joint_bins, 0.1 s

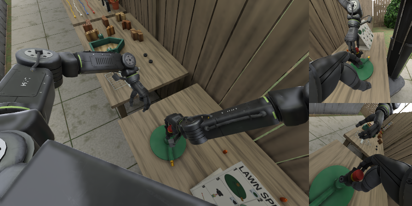R joints 90 13 -133 116 20 -47 97, 383 36 189, 0 -1 -100, 71 71 -1, 36, tips 13 15 104, 20 64 105, 5 64 105, -8 35 51, -18 34 47. L joints 74 47 -103 77 132 -76 -68, 420 208 225, -51 4 -86, 8 100 0, 53, tips 13 -6 105, 20 -72 105, 5 -72 105, -8 -34 55, -18 -33 50. Torso joints 912. Base. Camera 121 24 770, 52 18 -83, 33 -94 0

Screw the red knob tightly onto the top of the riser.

137 122 118 117 120 169 112 113 128 128 128 128 128 128 128 128 128 128 129 128 128 128 129 128 128 128 128 128 128 128 169 128 128 128 128 128 128 128 128 128 128 128 128 128 128 128 128 128 128 128
